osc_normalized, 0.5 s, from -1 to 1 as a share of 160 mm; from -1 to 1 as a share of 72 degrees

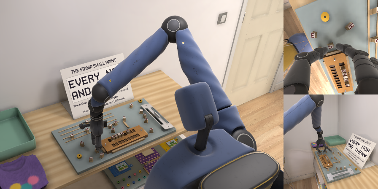R 612 126 72, 0 0 -100, 94 -33 0, 73, tips 0 -20 177, 15 24 178, -15 126 155. Base. Camera -499 650 1310, 66 -46 -60, -54 -84 6

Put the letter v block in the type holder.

[-0.010, -0.010, -0.103, 0.000, 0.000, -0.007, 0.05, 0.000, 0.000, 0.000, 0.000, 0.000, 0.000, 0.000, 0.000, 0.000, 0.000, 0.000, 0.000]
